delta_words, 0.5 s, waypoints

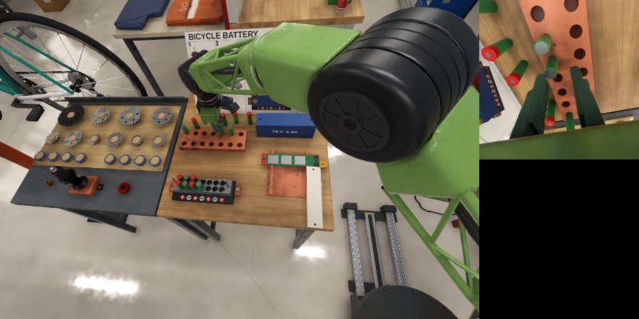R -153 645 483, 0 100 0, -11 0 -99, 30. Camera 727, -11 88 47, 99 12 0

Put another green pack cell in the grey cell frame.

R right 3 down 2 away 11 tipaway 0
